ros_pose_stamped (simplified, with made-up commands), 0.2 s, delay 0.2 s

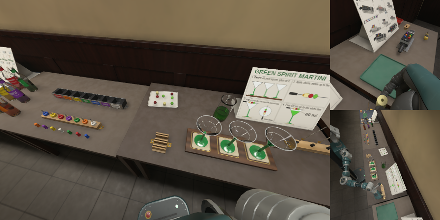R 147 -846 1046, 41 -11 -90, -27 -96 0, 6, tips 16 32 124, 16 62 125, 6 45 63, -10 43 56, -22 41 51. Base. Head -13 49. Camera 125 -24 1413, 64 -14 -76, -22 -98 0
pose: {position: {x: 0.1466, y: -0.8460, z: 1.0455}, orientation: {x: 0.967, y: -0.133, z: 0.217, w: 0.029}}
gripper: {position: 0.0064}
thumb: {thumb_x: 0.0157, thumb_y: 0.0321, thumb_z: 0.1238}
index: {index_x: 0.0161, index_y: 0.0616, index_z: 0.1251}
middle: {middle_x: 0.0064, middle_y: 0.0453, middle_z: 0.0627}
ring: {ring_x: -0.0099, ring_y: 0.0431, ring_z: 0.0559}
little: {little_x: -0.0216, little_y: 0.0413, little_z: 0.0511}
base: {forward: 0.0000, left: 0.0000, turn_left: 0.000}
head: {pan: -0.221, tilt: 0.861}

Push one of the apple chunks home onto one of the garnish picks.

pose: {position: {x: 0.1573, y: -0.8480, z: 1.0432}, orientation: {x: 0.967, y: -0.134, z: 0.216, w: 0.030}}
gripper: {position: 0.0000}
thumb: {thumb_x: 0.0163, thumb_y: 0.0426, thumb_z: 0.1208}
index: {index_x: 0.0175, index_y: 0.0509, index_z: 0.1218}
middle: {middle_x: 0.0064, middle_y: 0.0454, middle_z: 0.0626}
ring: {ring_x: -0.0100, ring_y: 0.0434, ring_z: 0.0556}
little: {little_x: -0.0211, little_y: 0.0411, little_z: 0.0517}
base: {forward: 0.0000, left: 0.0002, turn_left: 0.000}
head: {pan: -0.223, tilt: 0.860}
